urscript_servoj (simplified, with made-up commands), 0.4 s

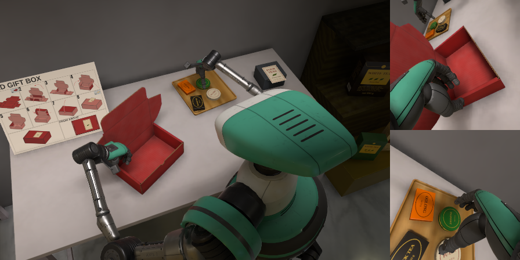R joints 42 41 -16 76 21 -76 40, 610 -467 83, -1 0 -100, 79 -62 -1, 92, tips 15 -7 125, 21 100 126, 4 100 125, -12 101 122, -28 99 105. L joints 53 33 -36 87 81 -87 -53, 525 122 123, 1 0 -100, -6 100 0, 28, tips 14 -25 124, 21 -68 125, 4 -69 126, -13 -69 122, -27 -70 109. Torso joints 248. Base. Camera -86 480 1174, 38 -49 -78, -78 -62 1
right: servoj([0.7322, 0.7223, -0.2773, 1.3302, 0.3608, -1.3298, 0.7030])
right: rq_move(10)
right: set_thumb([0.015, -0.007, 0.125])
right: set_index([0.021, 0.100, 0.126])
right: set_middle([0.004, 0.100, 0.125])
right: set_ring([-0.012, 0.101, 0.122])
right: set_little([-0.028, 0.099, 0.105])
left: servoj([0.9314, 0.5674, -0.6328, 1.5101, 1.4076, -1.5185, -0.9198])
left: rq_move(182)
left: set_thumb([0.014, -0.025, 0.124])
left: set_index([0.021, -0.068, 0.125])
left: set_middle([0.004, -0.069, 0.126])
left: set_ring([-0.013, -0.069, 0.122])
left: set_little([-0.027, -0.070, 0.109])
set_torso([0.248])
set_base([0.000, 0.000, 0.0000])

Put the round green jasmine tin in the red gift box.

right: servoj([0.8479, 0.6632, -0.3015, 1.1401, 0.2267, -1.3363, 0.8349])
right: rq_move(11)
right: set_thumb([0.015, -0.006, 0.125])
right: set_middle([0.004, 0.100, 0.126])
right: set_ring([-0.013, 0.101, 0.122])
right: set_little([-0.027, 0.100, 0.105])
left: servoj([0.9307, 0.5682, -0.6322, 1.5121, 1.4081, -1.5186, -0.9189])
left: rq_move(181)
left: set_thumb([0.015, -0.025, 0.124])
left: set_middle([0.004, -0.068, 0.126])
set_base([0.000, 0.000, 0.0001])
